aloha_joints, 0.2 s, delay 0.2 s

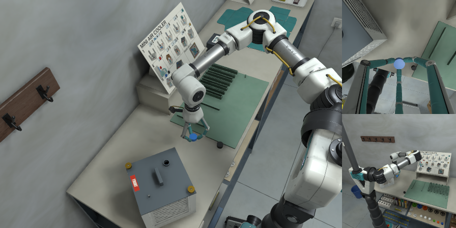R joints 103 39 -112 105 -84 74 -15, 461 -106 204, 0 0 -100, -21 -98 0, 28, tips 0 -19 199, 18 10 199, -19 11 199. Torso joints 492. Base. Camera 146 506 1217, 36 -52 -78, -87 -49 -7
[1.797, 0.682, -1.958, 1.830, -1.464, 1.296, -0.257, 0.16, 0.000, -0.019, 0.199, 0.018, 0.010, 0.199, -0.019, 0.011, 0.199, 0.492, 0.000, 0.000, 0.000]

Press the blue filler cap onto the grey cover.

[1.799, 0.474, -1.849, 1.688, -1.393, 1.371, -0.760, 0.08, 0.000, -0.008, 0.196, 0.000, -0.001, 0.192, -0.002, 0.002, 0.193, 0.493, 0.000, 0.000, 0.000]
